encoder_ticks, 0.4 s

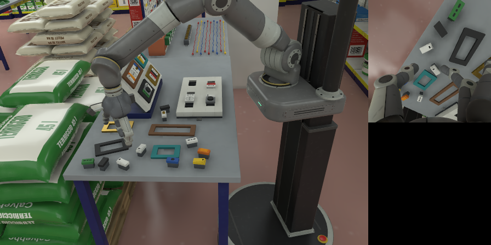R joints -24 43 -25 84 4 69 44, 674 90 125, -3 4 -100, 34 -94 -4, 53, tips 0 -39 176, 30 125 156, 0 38 178, -30 125 157. Torso joints 821. Base. Camera 567 1040 773, -10 -83 -55, -98 16 -7
1771,2539,1758,3008,2090,2835,2546,53,0,-39,176,30,125,156,0,38,178,-30,125,157,821,0,0,2048

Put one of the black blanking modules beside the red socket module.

1767,2667,1677,2824,2157,2922,2871,54,0,-40,176,30,125,156,0,37,178,-30,124,157,821,0,0,2048
